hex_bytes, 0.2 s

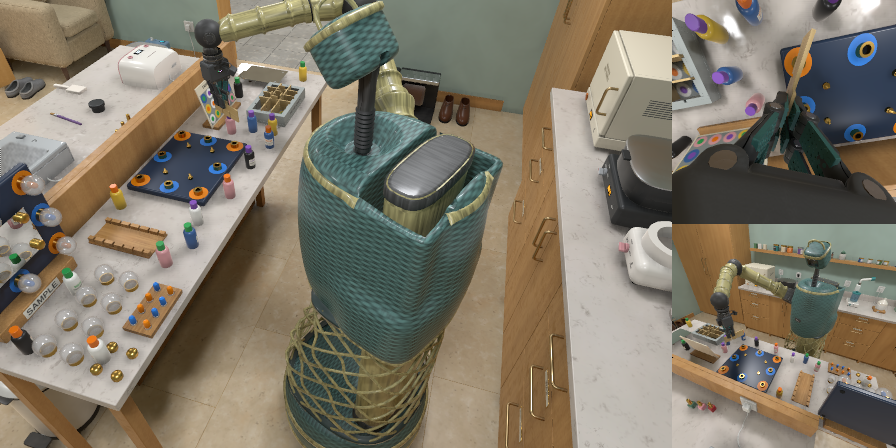R -378 840 1452, 2 100 -3, -69 0 -72, 3. Base. Camera 1015, 2 70 71, 100 -2 0

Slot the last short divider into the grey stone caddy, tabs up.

78C58F8068138046BEFFF800800800
